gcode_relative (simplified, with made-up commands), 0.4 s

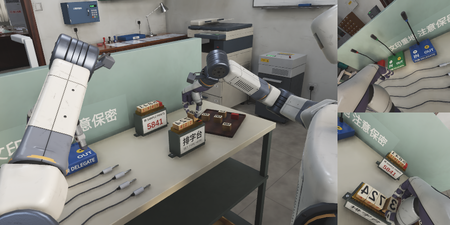R 520 -356 900, 0 0 -100, 94 -34 0, 17, tips 15 25 124, 15 68 125, 6 45 62, -10 42 56, -22 41 51. L 618 126 1012, 0 0 -100, -100 0 0, 96, tips 15 12 123, 21 -106 124, 4 -106 125, -13 -107 122, -28 -104 102. Camera 137 462 1295, 47 -79 -40, -87 -49 -5

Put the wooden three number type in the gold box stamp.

T1 G91 G1 X0.2 Y1.1 Z-11.1 A0.0 B0.0 C0.0 S1.3
